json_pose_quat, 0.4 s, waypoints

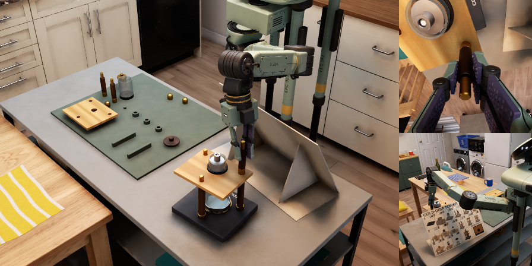R 694 416 1038, 7 21 -98, -97 26 -1, 18. Base. Camera 1470 1071 1828, -56 -59 -58, -72 69 -1
{"arm": {"position": [0.694, 0.416, 1.038], "rotation": [0.090, -0.605, 0.789, 0.063], "gripper": 0.018}, "base": [0.000, 0.000, 0.000]}

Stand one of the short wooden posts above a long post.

{"arm": {"gripper": 0.032}}
